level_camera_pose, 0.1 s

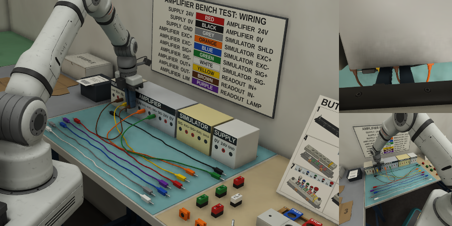R -120 639 1561, 9 99 8, 66 0 -75, 11. Base. Camera 700, 2 40 92, 100 -4 0
R470660640509599508566500425011 B500500500

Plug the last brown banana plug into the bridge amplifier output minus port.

R470660640508599507566500425000
